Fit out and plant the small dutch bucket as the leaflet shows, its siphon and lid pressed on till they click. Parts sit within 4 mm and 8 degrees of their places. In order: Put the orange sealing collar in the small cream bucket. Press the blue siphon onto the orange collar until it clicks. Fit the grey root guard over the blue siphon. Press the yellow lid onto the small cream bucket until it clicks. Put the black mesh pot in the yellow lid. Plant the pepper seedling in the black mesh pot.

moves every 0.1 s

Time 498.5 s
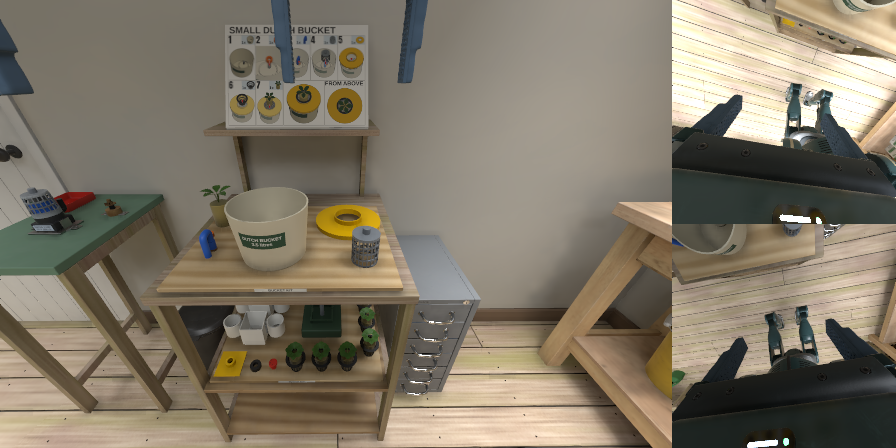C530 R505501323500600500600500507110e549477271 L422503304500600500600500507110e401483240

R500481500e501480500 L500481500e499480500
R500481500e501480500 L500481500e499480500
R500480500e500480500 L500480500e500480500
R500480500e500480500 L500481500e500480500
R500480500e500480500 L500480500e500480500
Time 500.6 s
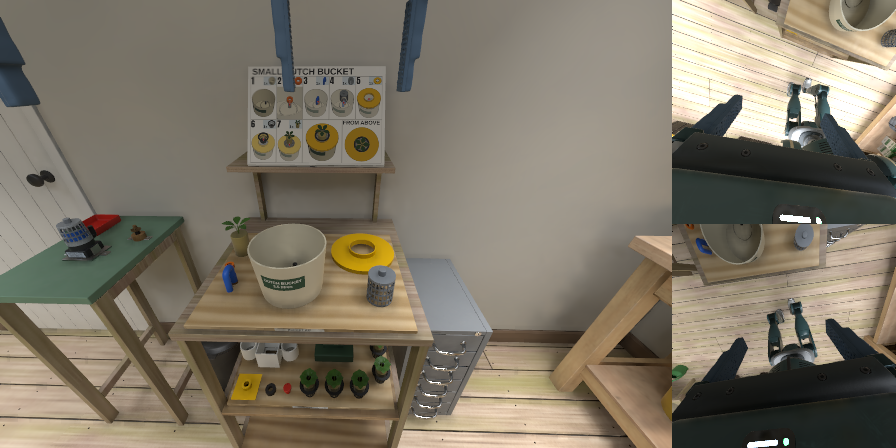C530 R505503323500600500600500507110e552476268 L422505304500600500600500507110e401482239

B548530526
B550532528
B552533529
B551532528
B547529526
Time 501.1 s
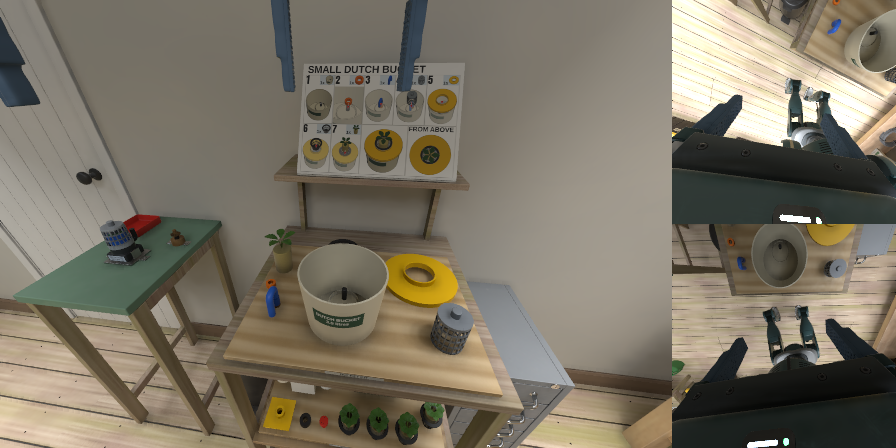C530 R505503323500600500600500507110e553476267 L422505304500600500600500507110e402482238

B542526523
B534521519
B524516514
B513509508
hold
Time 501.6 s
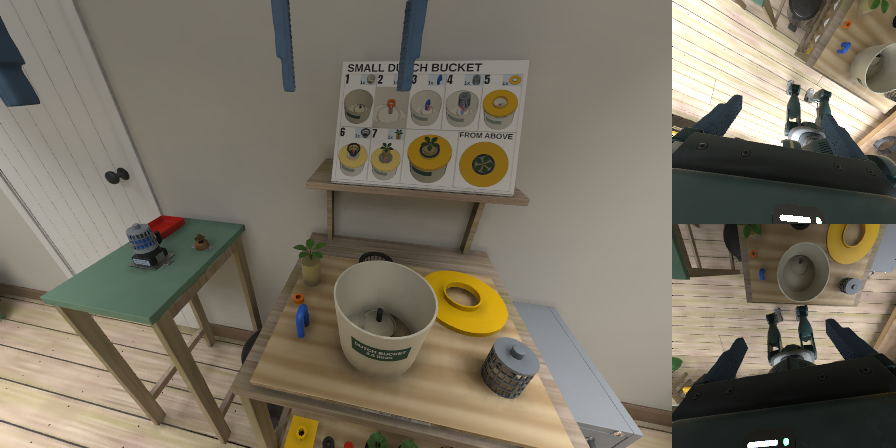C530 R505503323500600500600500507110e551476270 L422505304500600499600500507110e400482240

hold
hold
hold
hold
hold
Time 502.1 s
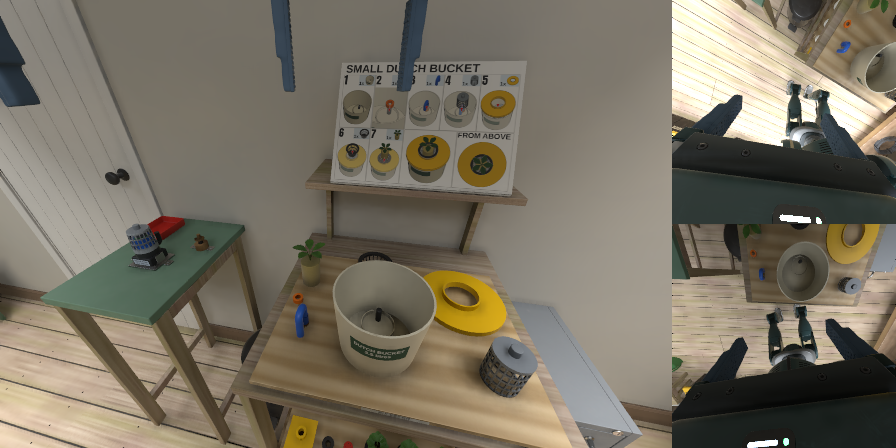C530 R505503323500600500600500507110e550476270 L422505304500600500600500507110e400482240

hold
hold
L499500500
L497499499501499500500
L494497498502498499500
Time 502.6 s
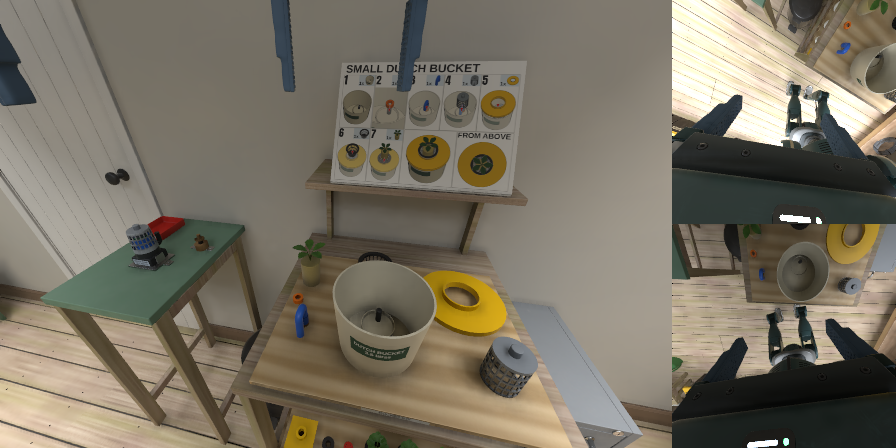C530 R505503323500600500600500507110e550476270 L421504304500600501600500508110e399482240

L491496496504497499500
L487495495505496498500
L484494493506495498500
L481494492507494497500e490506481
L479494490508493497500
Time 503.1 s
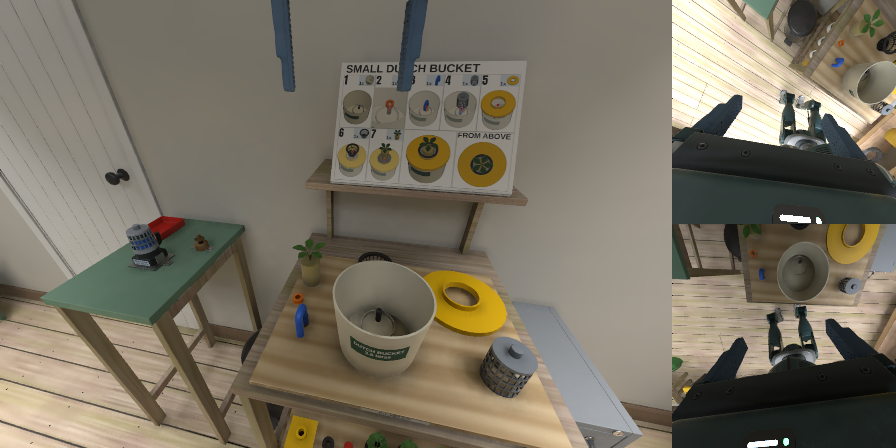C530 R505503323500600500600500507110e550476270 L413502300504599512598494517110e394485232

L476493489509493496500
L474494489510493495500
L473496488510492494500e484518476
L473498487511492494500e484521475
L473499488512492493500e482525477
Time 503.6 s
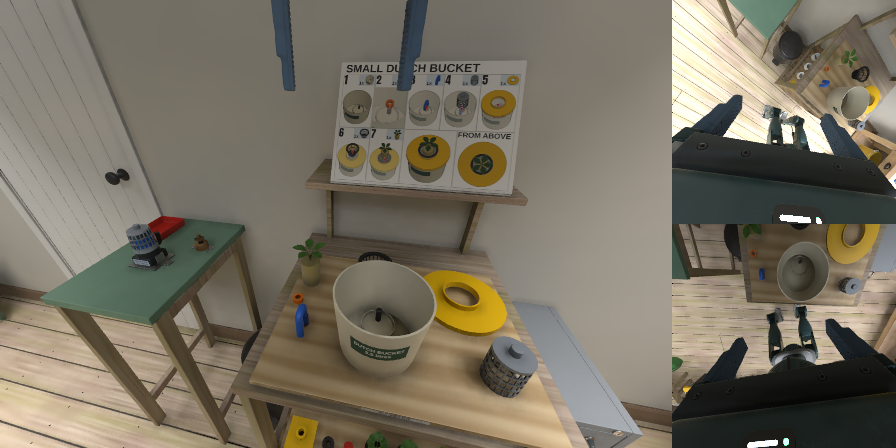C530 R505503323500600500600500507110e550476270 L398499294511594533593479529110e385495220

L473501489512493492500e481529480
L475502492512494491500e481533484
L477504494513494491500e482535487
L480505497513495491500e483537491
L485506500512497490500e484538497
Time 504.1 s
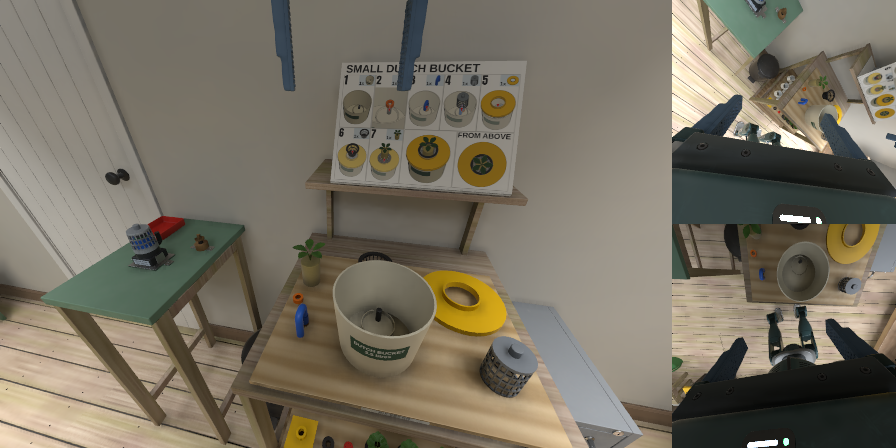C530 R505503323500600500600500507110e550476270 L385501290522579557584455530110e375514211

L489506504513498490500e485539502
L493504509513499490500e486539509
L498501513513501491500e488537516
L504500516512502492500e490535522
L511499520511503492500e492531527
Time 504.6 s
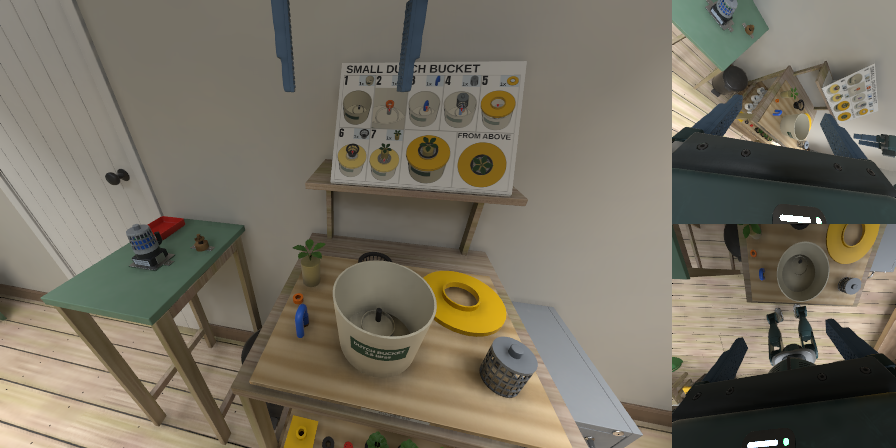C530 R505503323500600500600500506110e550476270 L384503296535558573574435516110e368535218

L517499527510505492500e495527534
Re500500500 L523505536506507494500e498523542
L531515545501509497500e501519550
Re500500500 L540524551496511501500e506512553
L543534551492511505500e509507549
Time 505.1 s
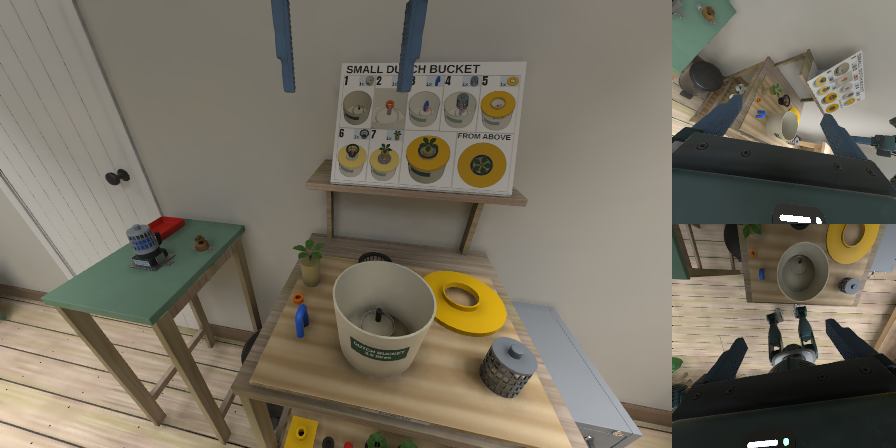C530 R505503323500600500600500506110e550475270 L400511320550554568572430503110e368546242

L543539544490510508500e512504545
L544542538488509509500e514500542
L545543533488509511500e516499539
L545541528490510513500e517496536
L543538523492510514500e517494532
